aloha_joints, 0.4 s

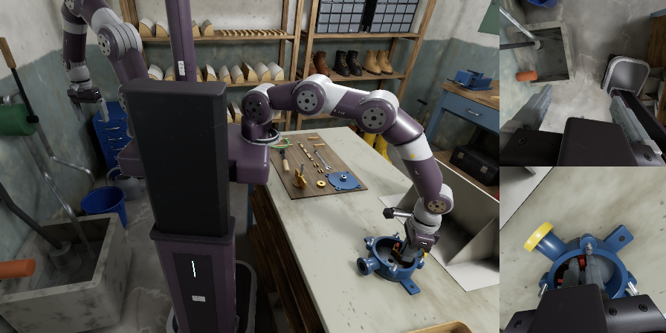R joints 115 70 12 60 0 38 -12, -159 -649 57, -1 0 -100, -97 23 1, 13. L joints 60 14 25 104 0 37 -60, 237 498 263, 0 0 -100, 0 -100 0, 94. Torso joints 802. Base. Camera -704 -206 716, 82 6 -56, 8 -100 2
[1.049, 0.250, 0.431, 1.811, 0.000, 0.652, -1.048, 1.00, 2.012, 1.214, 0.207, 1.045, -0.007, 0.668, -0.208, 0.14, 0.802, 0.000, 0.000, 0.000]

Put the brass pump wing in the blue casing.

[1.048, 0.251, 0.430, 1.810, 0.000, 0.652, -1.048, 1.00, 1.990, 1.007, 0.260, 1.228, -0.007, 0.639, -0.215, 0.14, 0.802, 0.000, 0.000, 0.000]
